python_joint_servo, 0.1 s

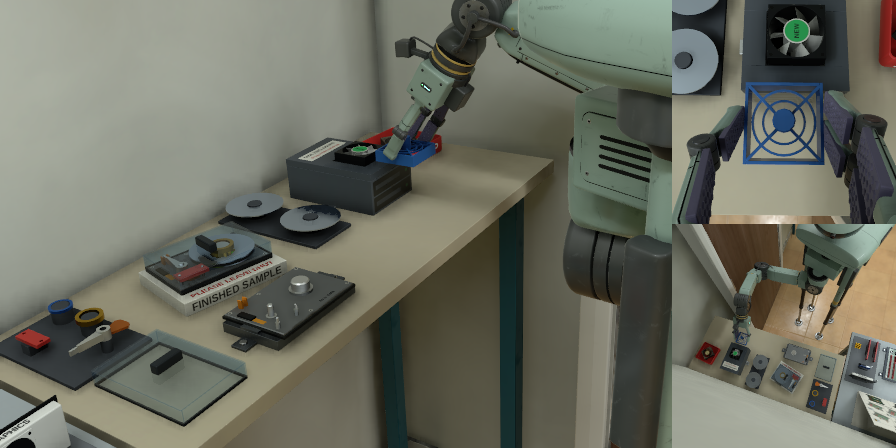R joints 75 85 -64 108 -94 85 12, 761 -154 116, 51 17 -85, 32 -95 0, 64. Torso joints 618. Base. Camera -213 619 557, 76 -49 -42, -57 -81 -9
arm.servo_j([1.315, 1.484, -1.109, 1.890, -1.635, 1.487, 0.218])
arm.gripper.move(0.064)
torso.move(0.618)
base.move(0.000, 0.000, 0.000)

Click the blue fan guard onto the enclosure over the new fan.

arm.servo_j([1.205, 1.555, -1.092, 1.743, -1.620, 1.490, 0.199])
arm.gripper.move(0.055)
